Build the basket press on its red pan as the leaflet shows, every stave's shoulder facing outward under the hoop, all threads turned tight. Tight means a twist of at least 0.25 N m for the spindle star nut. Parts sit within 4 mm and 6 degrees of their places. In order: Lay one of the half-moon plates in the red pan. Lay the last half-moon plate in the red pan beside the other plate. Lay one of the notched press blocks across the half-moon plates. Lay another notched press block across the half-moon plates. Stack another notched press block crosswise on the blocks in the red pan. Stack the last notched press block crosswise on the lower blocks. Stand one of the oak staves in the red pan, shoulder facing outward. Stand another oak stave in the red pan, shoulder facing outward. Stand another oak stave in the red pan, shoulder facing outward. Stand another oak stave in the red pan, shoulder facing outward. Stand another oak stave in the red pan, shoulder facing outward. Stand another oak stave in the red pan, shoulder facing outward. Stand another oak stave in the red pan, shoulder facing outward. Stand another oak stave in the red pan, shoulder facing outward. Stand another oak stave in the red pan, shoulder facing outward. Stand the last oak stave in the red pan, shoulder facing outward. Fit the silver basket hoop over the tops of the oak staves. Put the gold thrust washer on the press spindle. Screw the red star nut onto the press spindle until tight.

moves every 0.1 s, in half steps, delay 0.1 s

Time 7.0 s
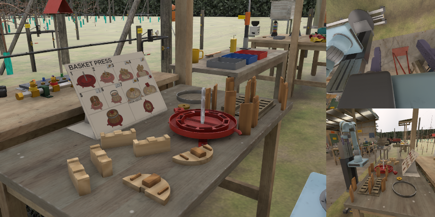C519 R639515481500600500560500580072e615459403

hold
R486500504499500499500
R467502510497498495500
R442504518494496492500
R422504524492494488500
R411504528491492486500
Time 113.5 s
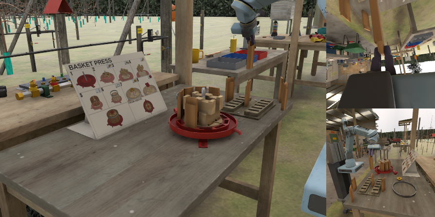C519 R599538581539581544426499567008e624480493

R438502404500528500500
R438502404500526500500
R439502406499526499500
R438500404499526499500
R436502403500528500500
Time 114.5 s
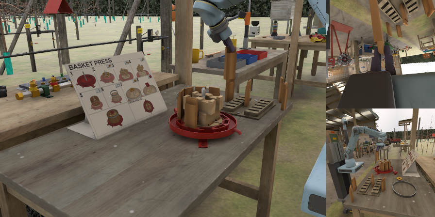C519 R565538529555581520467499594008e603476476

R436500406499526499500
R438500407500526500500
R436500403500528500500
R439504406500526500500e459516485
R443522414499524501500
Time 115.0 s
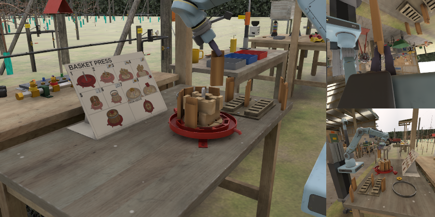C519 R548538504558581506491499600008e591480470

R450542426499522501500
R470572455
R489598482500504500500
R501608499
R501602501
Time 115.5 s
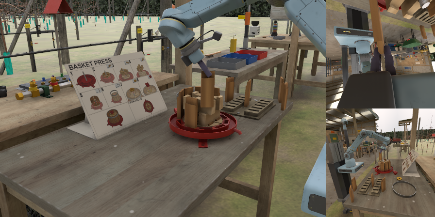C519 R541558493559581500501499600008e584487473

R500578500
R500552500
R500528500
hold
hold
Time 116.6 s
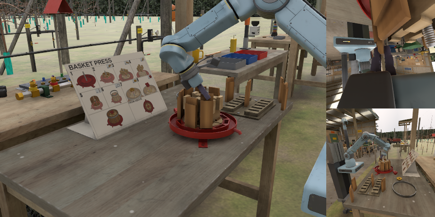C519 R541574496559581499501500600008e580494479

R500522500
R500522500
R500512500
hold
hold
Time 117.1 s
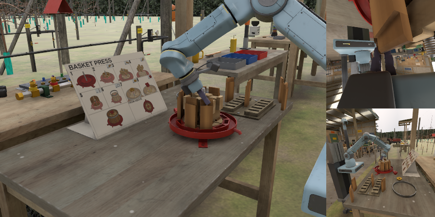C519 R541578496559581499501500600008e579496480

R500504500500500500510
hold
R500504500500500500506
hold
hold
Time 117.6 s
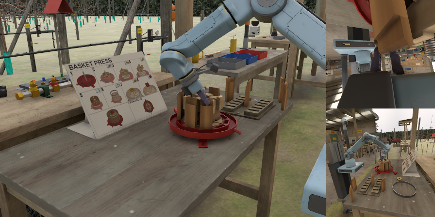C519 R541578496559581499502500600015e579496480

hold
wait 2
R499480499
R501462499500502500500
R512450511500510503500
R523452531500522506500
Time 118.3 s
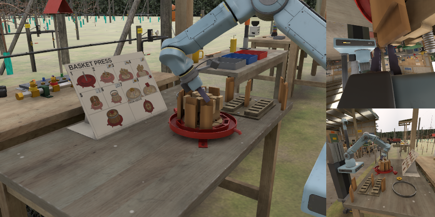C519 R541573496558581498503500600015e582493479

R540470557502538507500
R553492576502552510512
R559500587503560511500
R559500587503560511500
R556500587506558511500e558500549
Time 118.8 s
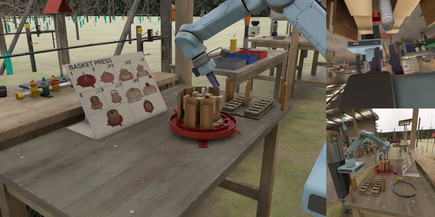C519 R554568514546586478544500590027e595490489

R558502589508558509500
R558502589509560508500
R556502590509560508500
R558500592509558508500
R559500593510558506500
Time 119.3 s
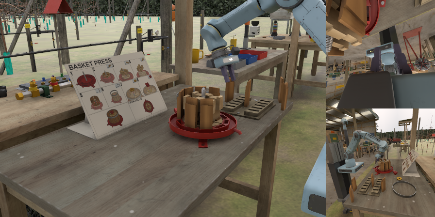C519 R569568538522591465585500553027e609491500

R559502593513560504500
R558502592513560504500
R558500594513558504500
R558500594513558501500
R559502596513560498500
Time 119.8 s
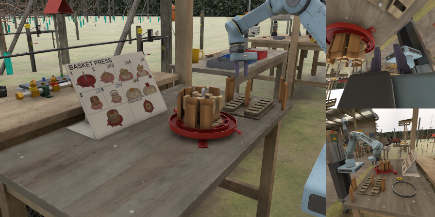C519 R585568563500595470600500500027e618497508

R559502593513558498500
R555512586513552498500e529540537
R545524572510544498500
R530534545505530497500
R514536520
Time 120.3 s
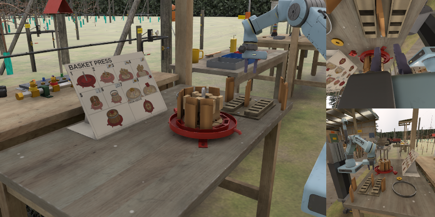C519 R600571585490598482589500454027e624507517

R502524504503502500500
hold
R500500500500500500500
hold
hold
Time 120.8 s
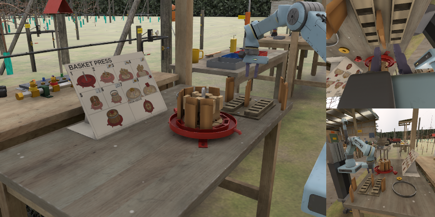C519 R601575586490598483587500451027e624508518

hold
hold
hold
R500520497
R500540497499500501500
R503540497
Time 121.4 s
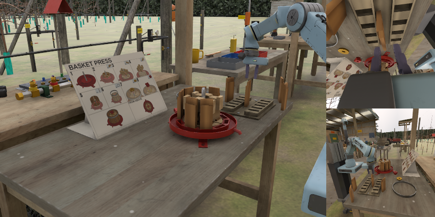C519 R601580586490598482587500451027e624510519

R505526497
R504512496
hold
R500500500
R500500500500500500473
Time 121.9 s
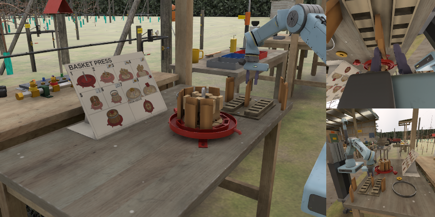C519 R601583585490598482587500451027e625510519

hold
R500500500
hold
hold
hold
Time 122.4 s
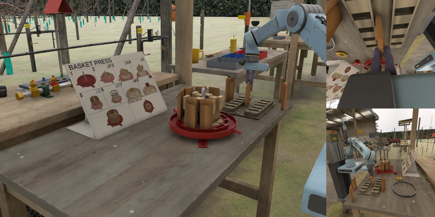C519 R601583585490598482587500451008e625510519

hold
hold
R500476500
R500448500
R500418500
R499402501
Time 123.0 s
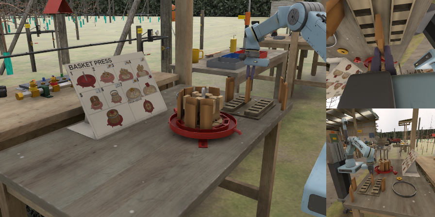C519 R601574585490598482587500451008e625507517

R499392501
R500392500
R500392500
R494396495
R474422475500494500500
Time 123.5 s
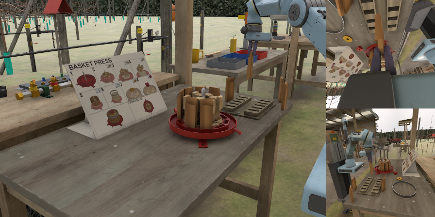C519 R601544585490598482587500451008e624504515

R452454452500486500500
R431478436500480500500
R421494429500478500500
R418502427500476500500
R418500427500478500500
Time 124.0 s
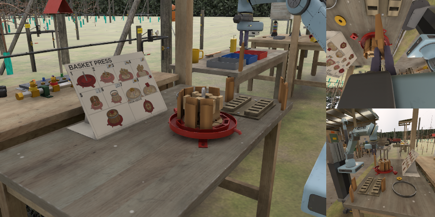C519 R581538567493598481595501469008e616491503

R418498427500478500500e474470460
R417500428500478500500
R417500428500476500500
R418500427500476500500
R418498427500478500500
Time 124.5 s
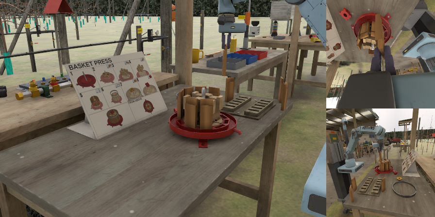C519 R558538547498598480600500490008e608485493

R418498427500478500500
R418502430500478500500
R419500428500478500500
R418500427500478500500
R417500428500476500500
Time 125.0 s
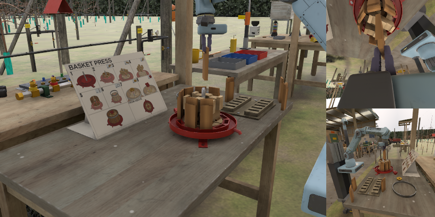C519 R538538530502598480600500509008e597485485

R418500430500478500500
R421504429500478500500
R425520433500480500500
R436544446499484501500
R463576470499490501500
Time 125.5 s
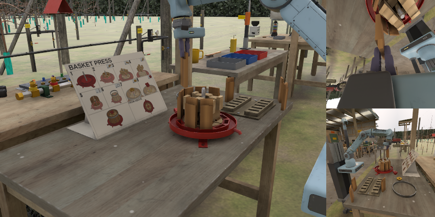C519 R517543513505598481596500528008e584491479

R488598489500496500500e492516515
R501606499
R501596501
R500576500
R501552501
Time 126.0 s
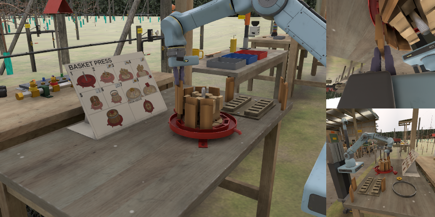C519 R516569511506598481596500530008e581496483

R503526500
hold
hold
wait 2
R507508501
R514516502499500501500
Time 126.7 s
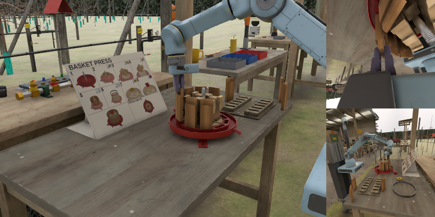C519 R516572511506598481595500530008e581497484

R513522504
R506522502
R501524501
R500522500
hold
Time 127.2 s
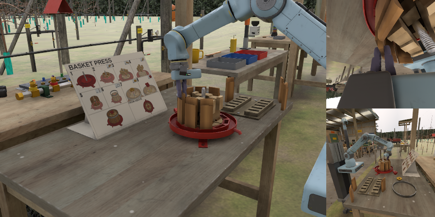C519 R518578512505598480596501530008e582498485

hold
R500504500500500500510
hold
R500504500500500500506
hold
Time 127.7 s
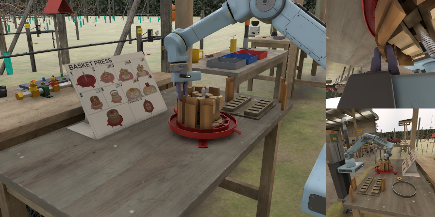C519 R518579512505598480596501530017e581498485

hold
hold
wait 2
R499482499
R497460500
R502436507500506500500
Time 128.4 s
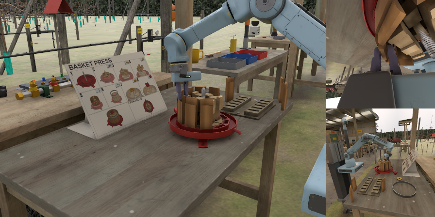C519 R518576512505598480596501530015e582496484

R511426518499516499500
R529442542499536499500
R546472565496556499500
R554492578494566500500
R556498579494566500540
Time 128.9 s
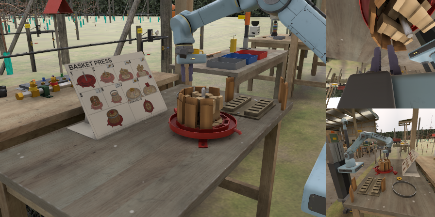C519 R525563522499597478600501498015e589492487

R557500577494566500540
R556500579496566502540e541498532
R554500580495568503536e540500530
R554500580495568503500e534500525
R553500579496566504500e531500522
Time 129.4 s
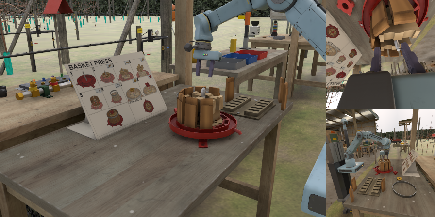C519 R541563543483596478580500439056e599491494

R556500582499566504500
R554498580499566504500
R554498580498566506500
R556500582498566506500
R557502583499566504500
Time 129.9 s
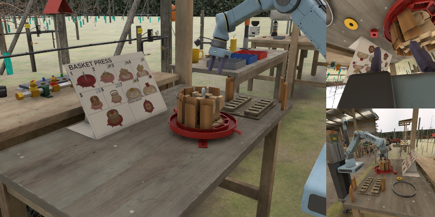C519 R555562565468594491529500404058e606493500

R556500582500566506500
R557498583502566507500
R559500584503566505500
R557502583502566504500
R556500582503566505500
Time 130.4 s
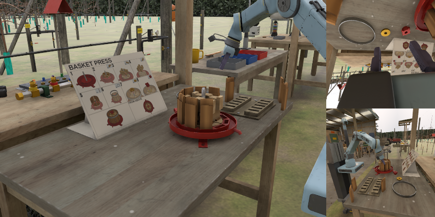C519 R571562587465593513468501405058e609497505

R559500584503566505500
R559506582504566504500
R558518579506564502500
R549542565506554502500
R535564550503540503500
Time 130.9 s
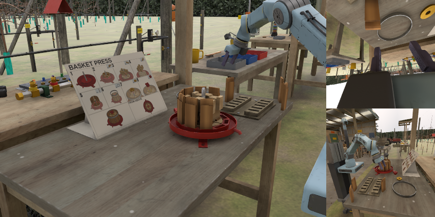C519 R587565609475591534419500441058e608507512

R520566529501522501500
R508550509503508500500
R503526500
hold
hold
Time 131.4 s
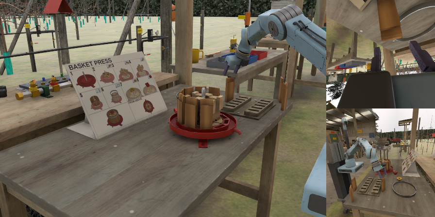C519 R591577614480590539412501453058e607512515

hold
hold
hold
R499518499499500501500
R497538497
R499550499e506514511
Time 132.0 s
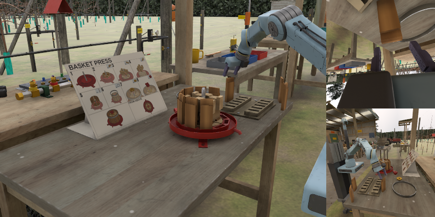C519 R591581614479590538412500453058e607514515

R497548500e506516511
R499534499e498514509
R493522496
R494510498
R499504499
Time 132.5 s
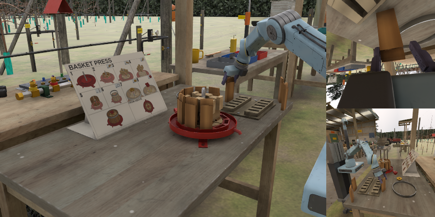C519 R590589613479590539412500453058e607517517

hold
R500498500500498500460
R500500500500500500460
R500500500500500500460
R499500499500500500460
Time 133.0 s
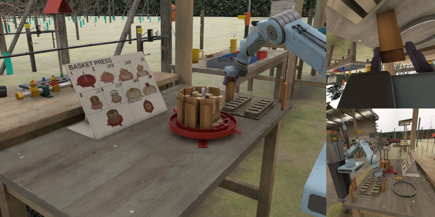C519 R590589613479590538412500453044e607516517

R500500500500500500490
R501500501500500500490
R500500500500500500490
hold
hold
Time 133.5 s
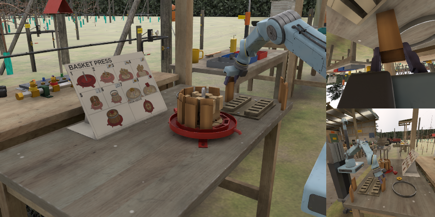C519 R590589613479590539412500453043e607516517

hold
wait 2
R500474500
R500446500
R500418500
R500402503
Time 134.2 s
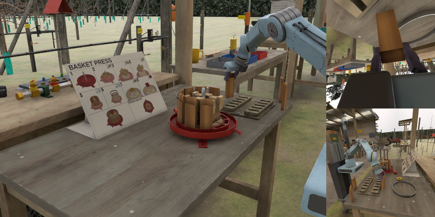C519 R590579613479590539412500453043e607513515

R500390500
R498390496
R493406472499494499500
R486426447499488499500
R478456419500482500500
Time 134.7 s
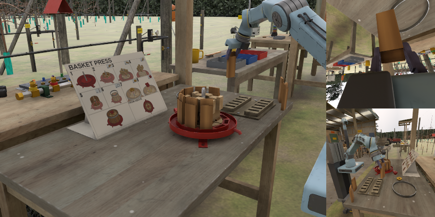C519 R588553608478590537414500449043e608501508

R473486404500478500500
R473500395499476501500
R471500391499476501500
R471498388499476499500
R470500390499476499500e520444432
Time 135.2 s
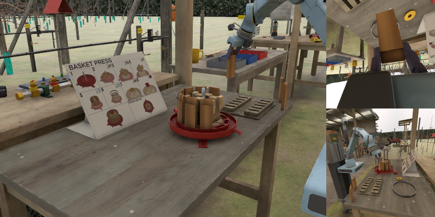C519 R581551579470590532427500432043e609480487

R473502393499476499500
R474500391500476500500
R470498390500476500500
R471498391497476500500
R472500390497476500500
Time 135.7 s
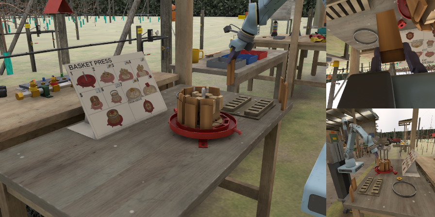C519 R573551550464590524444500417043e615468469

R473500393500476500500
R471500391500476500500
R473502393500476500500
R476526406499478499500
R482556427499484499500
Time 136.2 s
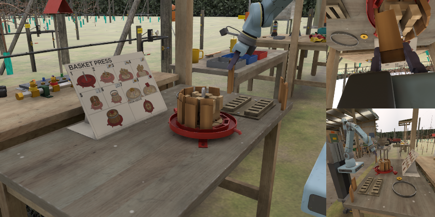C519 R565555520460590515465501406043e621462456

R489582458499490501500
R498592485
R503578500
R501556501
R500528500
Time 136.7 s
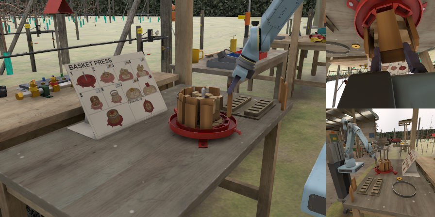C519 R564574516459590514468500405043e616466465

hold
hold
hold
hold
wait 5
R490508502
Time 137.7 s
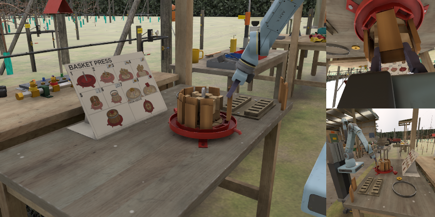C519 R564575516459590514468500405043e615467466

R483518504
R486524504e491512522
R497522500e498510523
R503522500e500508521
R500520500e498508520
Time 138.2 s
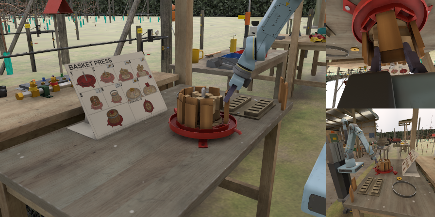C519 R562581517459590514468500405043e613470471

R499512499e501506511
Re502502504
hold
hold
R500500500499500499510
hold
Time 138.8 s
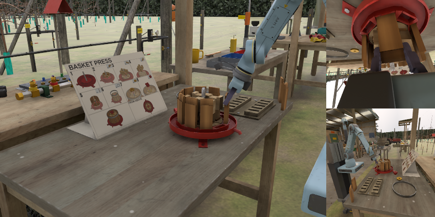C519 R561582517459590514468500405043e613470473

R500500500500500500507
hold
hold
hold
hold
hold
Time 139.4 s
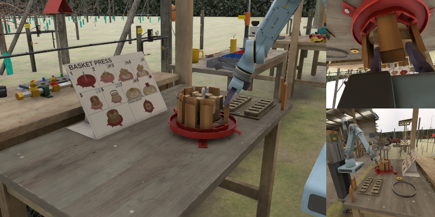C519 R561582517459590514468500405051e613470473

R500482503
R503464505
R511452512500496497500
R521452524498488496500
R542470546498474493500
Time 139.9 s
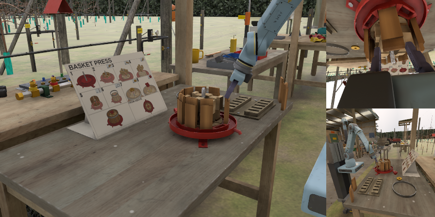C519 R564573520460591512472500404051e615467467

R565492566498464490477
R574504576499458489500
R574504576499456489500
R577502579499456489500e525528565
R577504579501458487500
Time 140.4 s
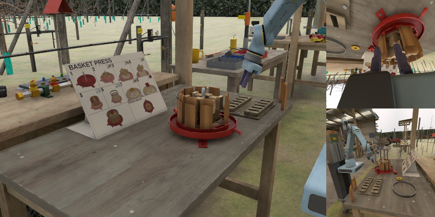C519 R585572541469595496514500401028e620472481

R577504579502456489500
R572504578504456490500
R575504581504456490500
R577502579505458488500
R575504581506458490500
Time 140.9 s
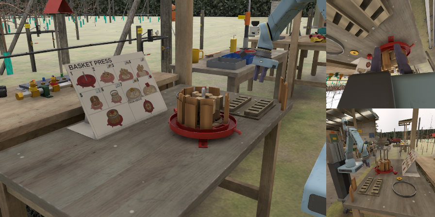C519 R604573560480597489548500413028e626482496

R577504582508456491500
R575504581508456491500
R575502581509456492500
R573502581509456492500
R575502581509458492500
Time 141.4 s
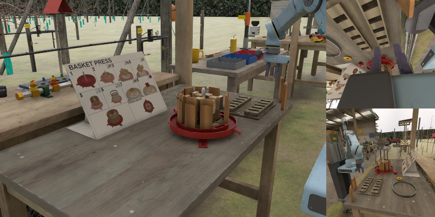C519 R625573582493599491580500440028e634495510

R574504582511458494500
R573504581511458497500
R571502579511458497500
R564506573511462497500
R542516549507474498500
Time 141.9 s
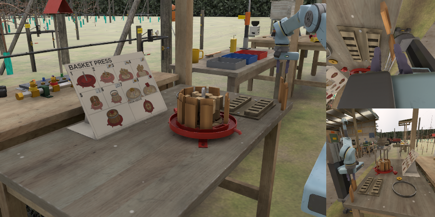C519 R644574603499600499597500474028e643514523

R521526524504486498500
R505520510
hold
hold
hold
hold
